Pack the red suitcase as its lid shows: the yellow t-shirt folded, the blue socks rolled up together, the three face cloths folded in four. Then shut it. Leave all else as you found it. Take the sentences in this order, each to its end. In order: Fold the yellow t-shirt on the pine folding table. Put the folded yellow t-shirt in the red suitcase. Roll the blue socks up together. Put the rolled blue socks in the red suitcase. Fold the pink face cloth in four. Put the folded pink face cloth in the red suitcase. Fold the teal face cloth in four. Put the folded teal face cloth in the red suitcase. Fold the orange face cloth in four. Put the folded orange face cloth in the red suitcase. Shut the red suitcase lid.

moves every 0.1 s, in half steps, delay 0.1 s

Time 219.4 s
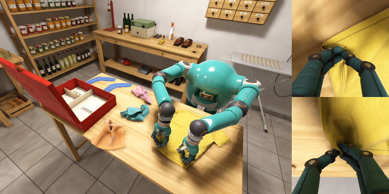C538 R528667359493599488591501459000t500491646i512504646m488504648e528612441 L562670343497600495454503589000t500509647i512495648m488496648e627619384

Lt500473484i500522488m500521488
Lt500471482i500524487m500523487
hold
Lm500518490
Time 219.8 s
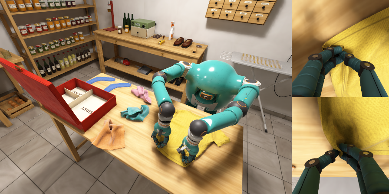C538 R528667359493599488591501459000t500491646i512504646m488504648e528612441 L562670342497600495454503589000t500506646i512496648m488502645e627619384

Lm500517490
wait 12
L502496496
L503490495501500498500
L503482495
L503480495
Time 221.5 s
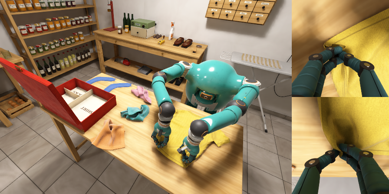C538 R528667359493599488591501459000t500491646i512504646m488504648e528612441 L562669342498600496454503589000t500501643i512500646m488504644e626618385

L504478491t500480487
L506478492
L503482495e488486516
L503488495e484490519
